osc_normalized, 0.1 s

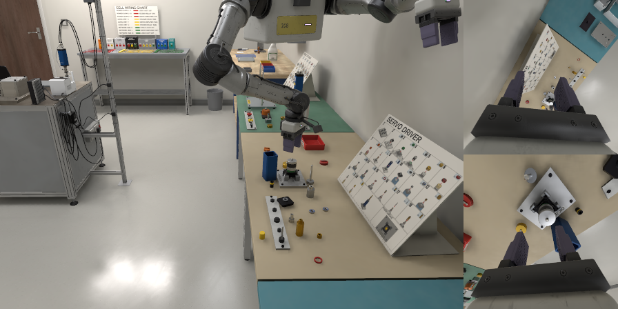R 336 -195 134, 0 0 -100, 40 -92 0, 50. L 713 -76 539, 36 -3 -93, -13 -99 -1, 55. Base. Camera 1199 -976 633, -78 47 -42, 51 86 0

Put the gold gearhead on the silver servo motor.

[-0.099, 0.062, -0.088, 0.000, 0.000, 0.000, -0.07, 0.000, 0.000, 0.000, 0.000, 0.000, 0.000, -0.17, 0.000, 0.000, 0.000]
